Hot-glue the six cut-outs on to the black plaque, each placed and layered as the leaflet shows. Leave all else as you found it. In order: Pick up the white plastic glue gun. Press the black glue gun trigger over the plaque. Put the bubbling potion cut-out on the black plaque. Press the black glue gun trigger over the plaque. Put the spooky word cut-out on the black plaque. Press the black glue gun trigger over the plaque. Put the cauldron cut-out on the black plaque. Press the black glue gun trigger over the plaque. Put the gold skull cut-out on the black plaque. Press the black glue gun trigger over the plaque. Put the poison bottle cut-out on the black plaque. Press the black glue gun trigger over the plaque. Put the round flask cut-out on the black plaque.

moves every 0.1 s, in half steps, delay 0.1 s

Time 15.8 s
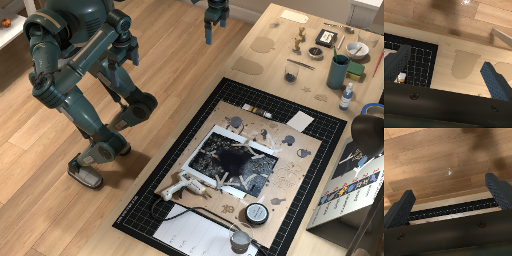C548 R439791565500600500547500588110e388769523 L518798632500600500547500588110e499775697

hold
B502499499
B507495498
B513490496
B520486494
B527481491
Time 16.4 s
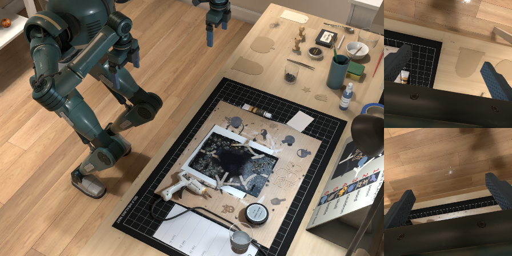C548 R441791561500600500548500588110e389769520 L520798627500600500548500588110e501775693

B533477490
B538473488
B542470487
B546467485
B549465485
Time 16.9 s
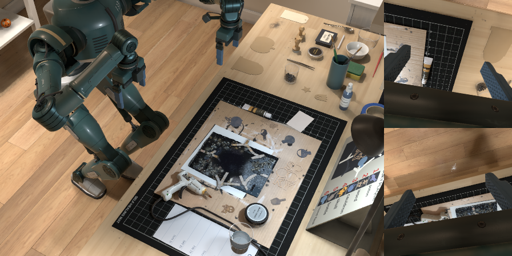C548 R447791536500600500552500586110e393769499 L529798599500600500552500586110e513775668

B551463484
B552462483
B553462483
B552463483
B551464484
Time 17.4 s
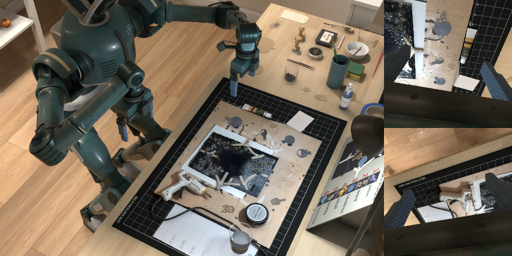C548 R455791501500600500557500582110e398769468 L540798558500600500557500582110e528775628

B549465485
B546466485
B543469486
B538473488
B533477490
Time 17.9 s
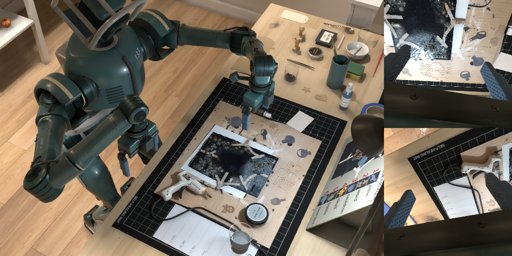C548 R459791469500600500562500579110e401769438 L548798521500600501561500579110e540775591

B527481491
B522485493
B515489495
B508494498
hold
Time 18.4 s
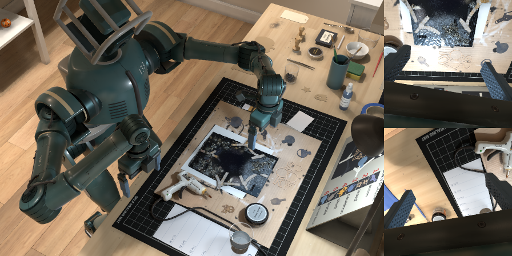C548 R461791453499600500564500577110e402769422 L551798503500600501563500577110e545775571

hold
hold
hold
R503508506504510499460e494492501
R506516513510522500460e484490499
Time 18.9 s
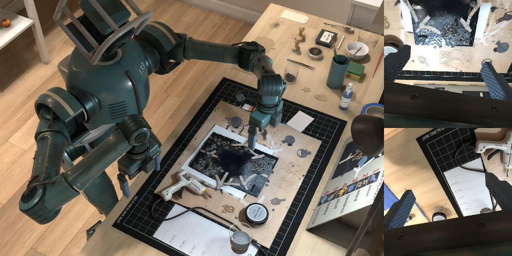C548 R461791454500600501564500577110e402769422 L551798503500600500563500577110e546775570

R510526521520538501460e476486500
R513534530526552500460e473498498
R516540534530562499467
R518544537532566499500
R518544537534566498500
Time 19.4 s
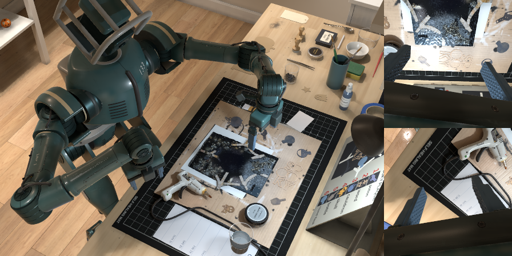C548 R464800461505598521591487540067e397769422 L551798503500600500563500577110e546775570

R520542535534566498500
R520542535532566499500
R520542535532566499500
R522542533532566499500
R521542531532566499500
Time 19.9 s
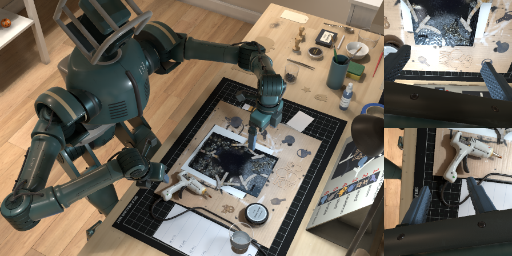C548 R470811470526588541595484474056e388777422 L551798503500600500563500577110e546775570

R521540529532564499500
R521538527532562499500
R518532523528552499500
R513524518520540499500
R508514509510522500500
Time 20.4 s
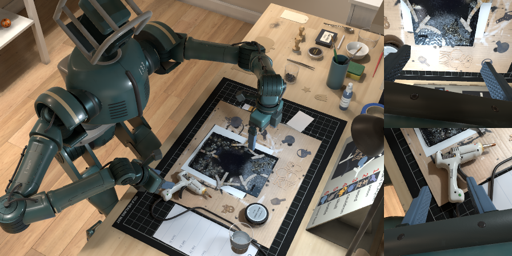C548 R476822477550576542567498425056e380783423 L551798503500600500563500577110e546775570

R503506504504508501500
hold
hold
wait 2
L501502496498500498500
L502508489495500497500
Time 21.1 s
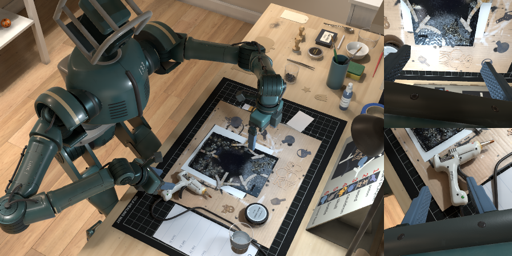C548 R476823478553574541561500421056e380784424 L551798503500600500563500577110e546775570

L504514485493500495500
L505518479491500493500
L507520470486500490500
L506524463482502487500
L507526456477504486500
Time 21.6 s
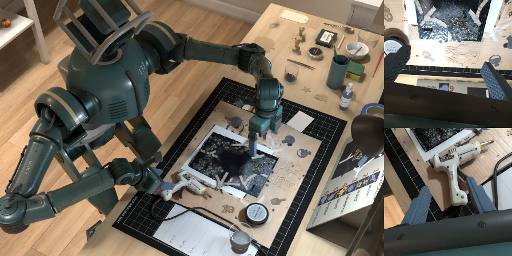C548 R476823478553574541561500421056e380784424 L552801499504600494563502577110e546777571

L506526452475504486500
L503526447471506485500
L500524441468508481500
L495518436464510480500
L487512433460514480500
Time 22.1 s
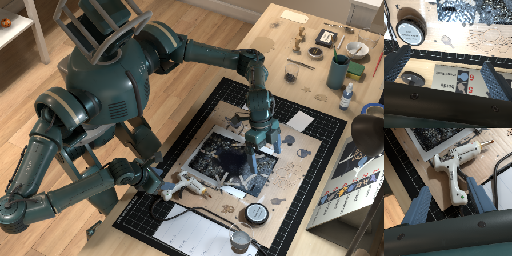C548 R476823478553574541561500421056e380784424 L554809485519593468568511573110e545784572

L478504433458518479500
L468496432454522477500
L454486435450524478500
L447472440448528478500
L447452448447530474500e493536517
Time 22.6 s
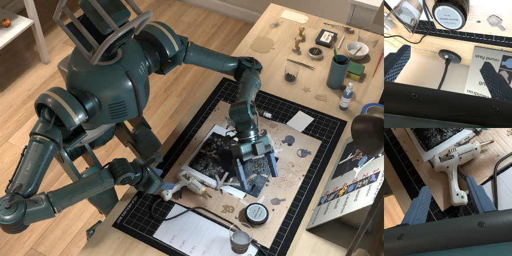C548 R476823478553574541561500421056e380784424 L548810468527571435581520555110e544795574

L456430457444528469500e495526517
L474408468443526463500e499512520
L494388479443524453500e501504520
L509374490446520442500e503496516
L512372502448518434500e507484517
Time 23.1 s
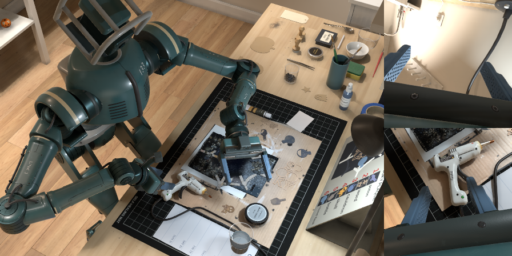C548 R476823478553574541561500421056e380784424 L538792456519522404597513522110e543801579

L505380515453518427500e507482519
L490398524462520421500e507482517
L478420528470522418500
L469450532478522417500e505482519
L465478534486522417500e505482515
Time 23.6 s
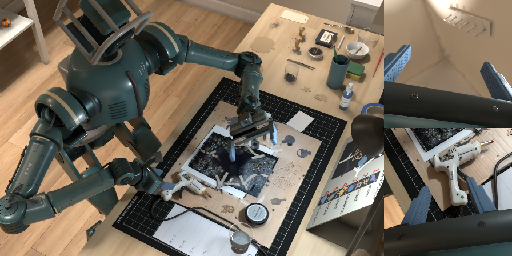C548 R476823478553574541561500421056e380785424 L537759459492472404585448508110e545795583

L467506534494524418500e505480515
L469530532502526418500e504480513
L465554530511526421500e504476511
L458574529520530424500e505472503
L457588532526534425500e505464495
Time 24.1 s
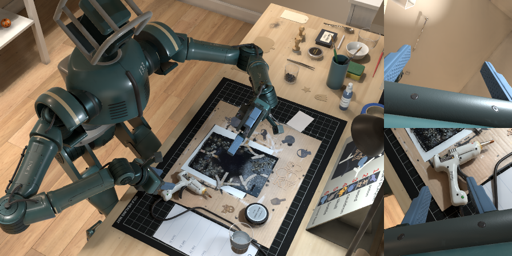C548 R476823478553574541561500421056e380784424 L527762468454491412525403497110e546789588

L458598538532536426500e505460491
L467602544537536429500
L480600552539534433500
L499590557540532438500
L517578562541528442500
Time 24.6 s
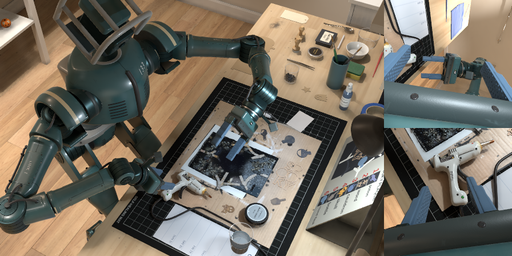C548 R476823478553574541561500421056e380784424 L518785477442546433460412474110e547779586

L531566562539522445500
L539550562538518449500
L545536559537516455500
L546524555534512460500
L545516551529510465500
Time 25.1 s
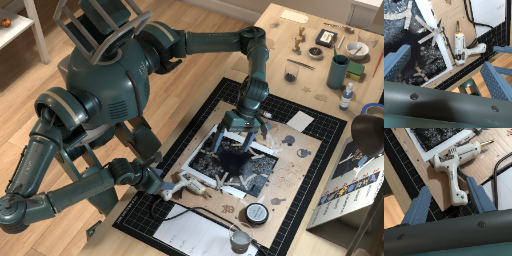C548 R476823478553574541561500421056e380784424 L526805495470592473416461463110e547768583

L542508546525508469500
L537502536522504474500
L529498530519502481500
L522498523514502486500
L514498514509502490500
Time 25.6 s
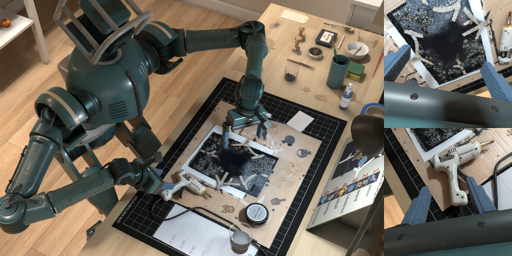C548 R476823478553574541561500421056e380784424 L536807507495600496407494463110e546762583

L507500507
L503500504502500498500
hold
hold
hold
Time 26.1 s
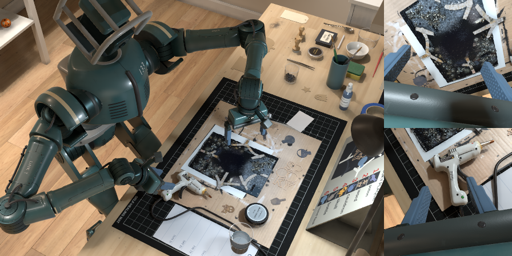C548 R476823478553574541561500421056e380784424 L539807509500600500407500464110e546761582

R501514496500502498500
R502530489500504498500
R504544485500506498500
R504550485500506498500
R503546491
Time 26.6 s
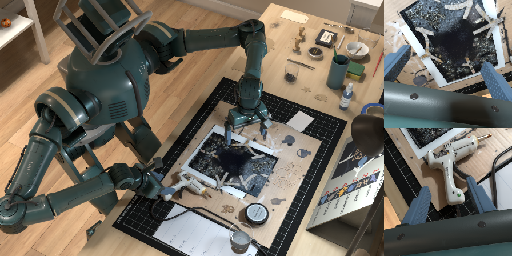C548 R477827477554574540560499420056e378786424 L539807509500600500407500463110e546761582

R501536496
R500530498
R500524500
R500514500
hold
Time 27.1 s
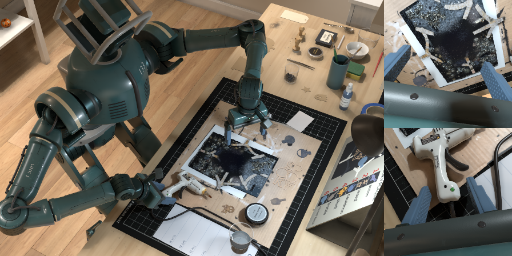C548 R477839475555574539558499419056e378790425 L538807509500600500407500463110e546761582

R500500500
R500500500
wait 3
R500500500500502500460
R500500500500502500460
R500500500500500500460
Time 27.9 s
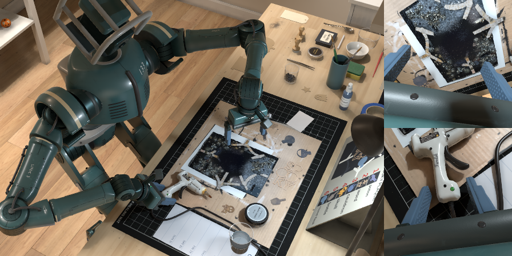C548 R477839475556574538557499418051e378790425 L539807509500600500407500463110e546761582

R500500500500500500460
R500500500500500500462
hold
R500498500
R500486500
R500470500e502484498
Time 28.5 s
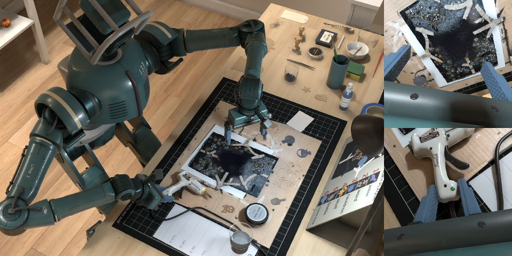C548 R477839475556574538557499418032e378790425 L539807509500600500407500463110e546761582

R500446500e499474496 L500498500
R500426500 L500496500
R500414500 L500492500
R503412504500500500500 L500488500
R514426514505502503500 L500486498
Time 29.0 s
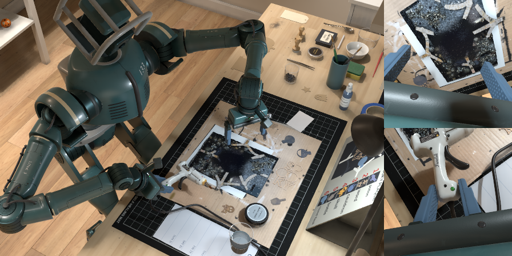C548 R477824475556574538557499418032e378784424 L539806509500600500407500463110e546761582

R529444526510502509500 L500484498
R548470543516504513500 L497488492
R563488558521508517500e606498492 L491492483500502500500
R570498565523510518500e614500501 L483500472
R572500567525510518500e609504510 L480506463500504500500
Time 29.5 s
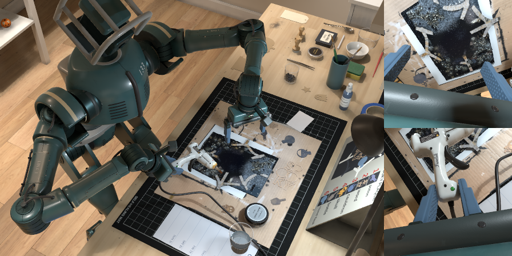C548 R487811484549575544554514417032e397781421 L538802507500600500407500464110e545760580

R567502562523508516500 L477512461500506500500
R558502553521508515500 L480510465
R541502538514506510500 L485508474500502500500
R524500520509502505500 L491504483
R510498509 L497502492
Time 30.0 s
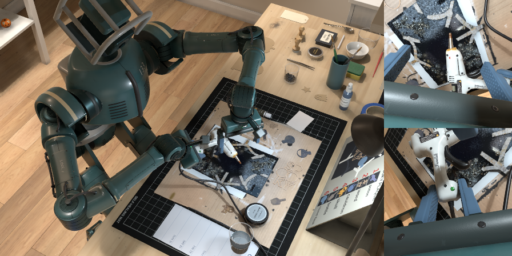C548 R503812499541573555544537418032e421782425 L533804498500600500406500467110e544760571

R502498502 L500500498
hold
hold
R500516498 L500520500
R499536496502502500500 L498546500
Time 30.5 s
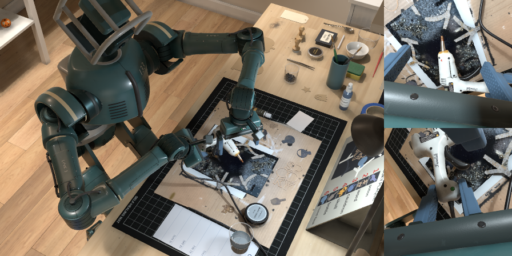C548 R504812500541572556543538419032e422783426 L532805497500600500406500467110e544760570

R499556496 L498574502e507530505
R499564496 L500590502e507536505
R499560496 L498596502e507542505
R500546498500502500500 L496592503e505540503
R498528498 L495570507498502500500
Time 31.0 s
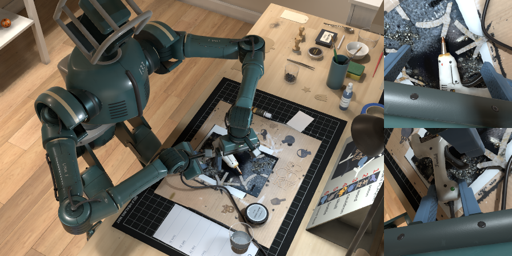C548 R504826499541572556542539418032e420790426 L532824497500600501406500467110e545768570

R498512500 L493542509
R500500500 L492514512
L490500514
L490494514
L490494512
